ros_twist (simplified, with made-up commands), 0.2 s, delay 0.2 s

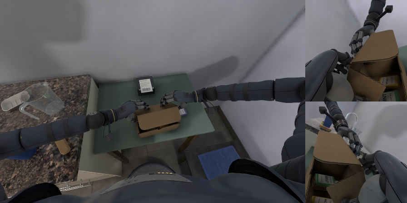R 433 -127 130, -4 59 -81, 19 80 57, 72, tips 16 4 124, 21 91 125, 4 89 125, -13 90 122, -28 92 108. L 409 17 130, 14 -58 -80, -43 70 -58, 71, tips 16 -4 125, 20 -92 125, 4 -89 125, -13 -87 121, -27 -88 109. Base. Head -6 56. Camera 121 -8 670, 56 -6 -83, -11 -99 0

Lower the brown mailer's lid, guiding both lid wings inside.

right_twist: {linear: {x: -0.004, y: -0.002, z: -0.004}, angular: {x: 0.00, y: -0.02, z: 0.08}}
right_gripper: {position: 0.056}
right_thumb: {thumb_x: -0.007, thumb_y: 0.003, thumb_z: 0.005}
right_index: {index_x: -0.002, index_y: -0.005, index_z: -0.001}
right_middle: {middle_x: 0.000, middle_y: 0.000, middle_z: 0.000}
right_ring: {ring_x: 0.000, ring_y: 0.000, ring_z: 0.000}
right_little: {little_x: 0.000, little_y: 0.000, little_z: 0.000}
left_twist: {linear: {x: -0.002, y: 0.000, z: -0.006}, angular: {x: 0.02, y: -0.01, z: -0.07}}
left_gripper: {position: 0.051}
left_thumb: {thumb_x: 0.000, thumb_y: 0.000, thumb_z: 0.000}
left_index: {index_x: 0.004, index_y: 0.008, index_z: -0.002}
left_middle: {middle_x: 0.000, middle_y: 0.007, middle_z: 0.000}
left_ring: {ring_x: 0.000, ring_y: 0.009, ring_z: 0.000}
left_little: {little_x: 0.000, little_y: 0.008, little_z: 0.000}
cmd_vel: {linear: {x: 0.000, y: 0.000}, angular: {z: 0.00}}
head: {pan: 0.00, tilt: 0.00}
